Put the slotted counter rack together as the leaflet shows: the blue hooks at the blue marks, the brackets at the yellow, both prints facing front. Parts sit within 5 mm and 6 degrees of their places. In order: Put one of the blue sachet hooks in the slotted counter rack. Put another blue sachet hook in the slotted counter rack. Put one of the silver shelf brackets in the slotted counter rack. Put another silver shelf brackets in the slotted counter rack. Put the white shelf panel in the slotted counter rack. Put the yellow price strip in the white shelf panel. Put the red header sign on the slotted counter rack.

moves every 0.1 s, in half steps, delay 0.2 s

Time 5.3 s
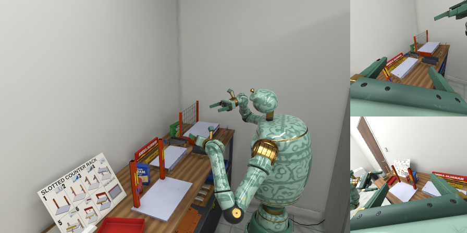C517 R561606624406517469470505595110e639644688 L529629557477515596590541515110e555677461

hold
R500496500501500497500
R499494503502502495500
R497490503503504490500
R498484505505508485500 L502498499
R496478508509510478500
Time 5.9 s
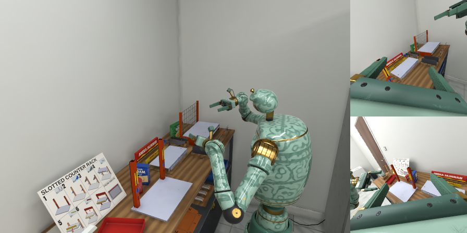C517 R560605625407520471471505596110e638642688 L529629557477515596590541515110e555677461

R497476510511512471500
R501476508514516467500
R503476509517518464500
R505474509516518460500
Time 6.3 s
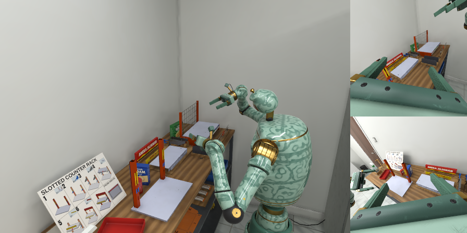C517 R560601626410539480480503598110e633629688 L529629557477515596590541515110e555677461

R508474506517518458500
R512472504518520455500
R514468504519522453500
R515466501518522455500
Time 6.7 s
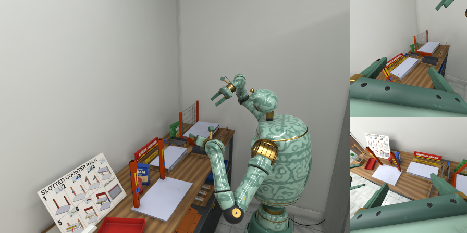C517 R561595628425566498493494600110e627606682 L529629557477515596590541515110e555677461

R515464499518518462500
R513470500513514472500
R509476501509510482500
R504486501503504490500
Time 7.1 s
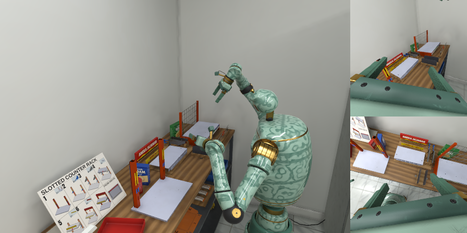C517 R564588628450585518503481598110e627584669 L529629557477515596590540515110e555677461

hold
hold
hold
R502498499 B501499499
B503496496
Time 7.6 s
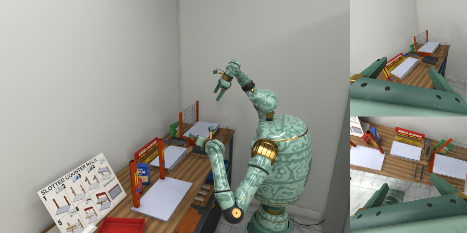C517 R564586628456587521505479598110e627578663 L529629557477515596590540515110e555677461

B506492492
B510488488
B513484484
B516481480
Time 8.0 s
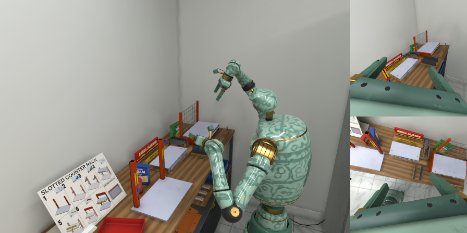C517 R565586630456587522506479597110e628577666 L529629560478515596590540514110e553677464

B518478477
B521474474
B523471471
B525469468
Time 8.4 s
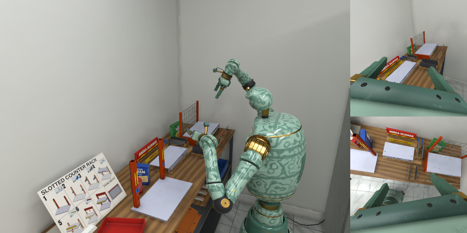C517 R567586645458587524512479597110e633577677 L527629577484515598591540509110e546677480

B526467466
B527465465
B528464464
B529464463
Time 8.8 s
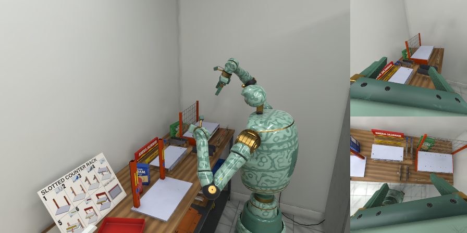C517 R573586669460587528521479595110e641578694 L527629605493515599591540500110e536677506

B529463463
B529463464
B528464464
B527465465
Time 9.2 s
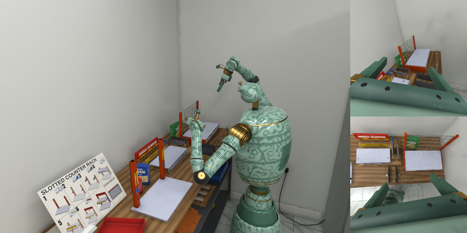C517 R583586696463587532531479593110e654578713 L530629638504515599591540490110e528677538

B526467467
B525470469
B523472471
B520474474
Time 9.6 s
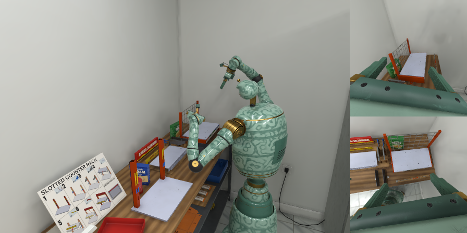C517 R596586721467587536541479589110e667578730 L536629668515515598589540480110e524677569

B518478477
B515481481
B512485485
B510489488
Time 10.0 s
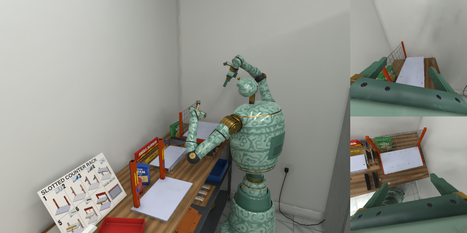C517 R607586738470587539548479585110e678578741 L543629691523515596587541473110e523677593

B506493492
B503496497
hold
hold
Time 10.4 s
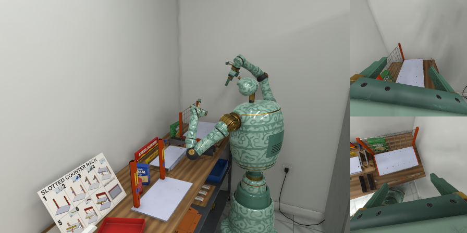C517 R612586746472587540551479583110e684578747 L547629701526515595586540470110e523677604

hold
hold
hold
hold
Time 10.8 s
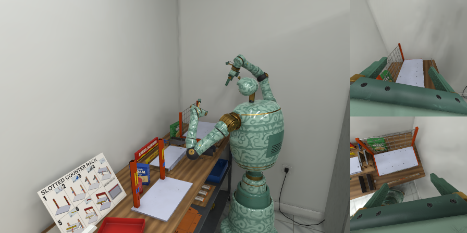C517 R612586746472587540551479583110e684578747 L547629701526515595586540470110e523677605

L492504503497498497460
L481512511491494493460
L465524521482488485460
L452536526476482479460
L436548529470478475500
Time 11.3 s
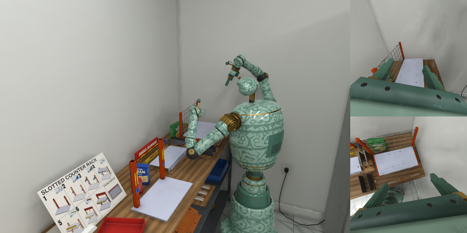C517 R612586746472587540551479583110e684578747 L545630702525517595588537470070e523676605

L425554533463474473500
L420560533459470474500
L418562531460466478500
L415564528462464482500
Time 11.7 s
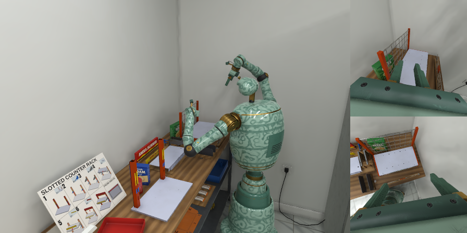C517 R612586746472587540551479583110e684578747 L531640709515535593597514479030e518671606

L414566526462462484500
L415570524463460486500e486480545
L414570522464456489500
L416570519468452492500
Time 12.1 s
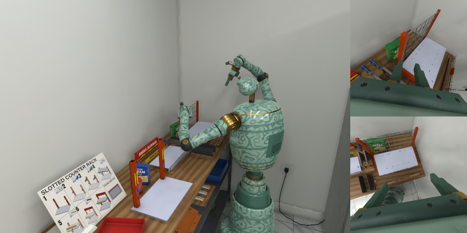C517 R612586746472587540551479583110e684577747 L513654715499559581600495504030e514663612

L417568517473450495500e490474544
L421568515477450495500e490468538
L421568511480448498500e491466539
L425570510483446500500e494470542
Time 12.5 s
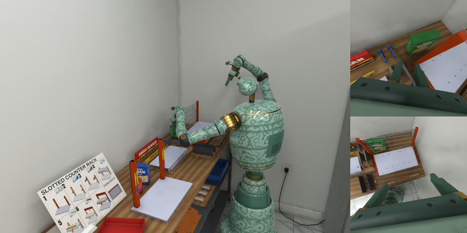C517 R612586746472587540551479583110e684577747 L494669720480577561592492539030e511659622

L429570508487446498500e498474547
L436568504489448498500e501478551
L446564502491452499500e505482551
L458554502495462498500e506488542
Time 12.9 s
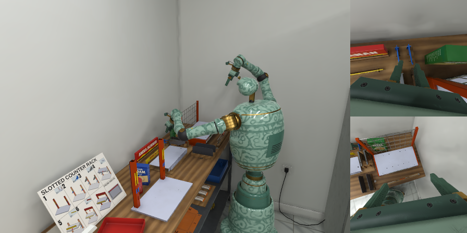C517 R612586746472587540551479583110e684577747 L477685722463585538569497572030e510653631

L473540501497474499500e508496529
L485526501500488500500e503498516
L494516502e500494506
L498510501e501496502
